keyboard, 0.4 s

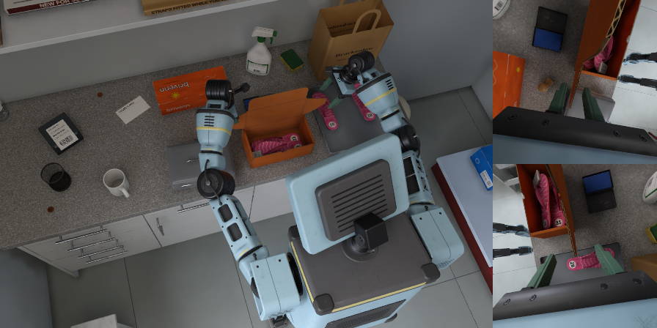R 371 1438 907, -38 92 -11, -29 -1 96, 74. L 15 1424 804, 25 96 8, 28 1 -96, 30. Base. Camera 1638, 4 92 40, 100 -4 0

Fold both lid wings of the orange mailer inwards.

R> a8 f21 s2 x43 L> d7 f22 w2
